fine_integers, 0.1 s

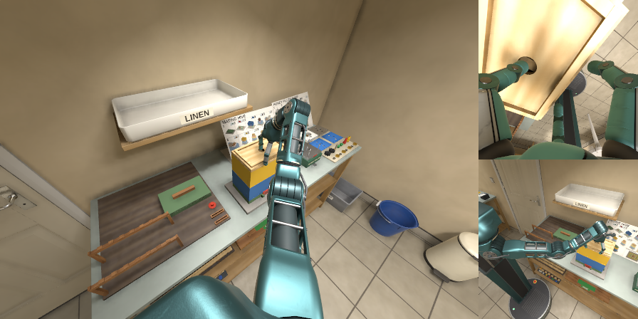R 499 433 1139, -2 2 -100, 0 -100 -2, 101, tips 0 -59 152, 51 29 152, -51 29 152. Base. Head 55 42. Camera 78 69 1594, 43 61 -67, 82 -57 0
49906,43281,113907,-31221,-26,309,10099,0,-5935,15215,5076,2931,15234,-5059,2921,15248,0,0,0,9594,7321

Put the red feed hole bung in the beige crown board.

49910,43298,115504,-31214,-28,300,9821,0,-5762,15223,5032,2900,15239,-5016,2890,15254,-5,0,-5,9586,7321
